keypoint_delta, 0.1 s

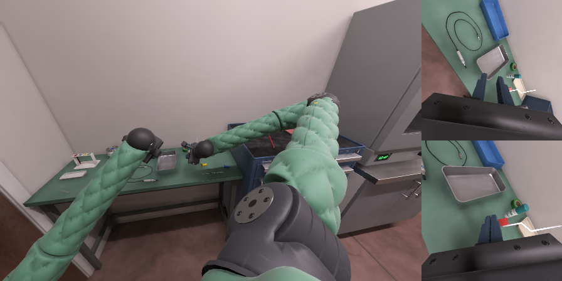R -135 484 686, -53 62 58, 11 -62 77, 1. L -265 377 557, -16 72 68, 51 -53 68, 22. Camera 578, 0 48 88, 100 0 0

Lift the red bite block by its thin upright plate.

R497496490492501489485506481 L499497503499500500500500500
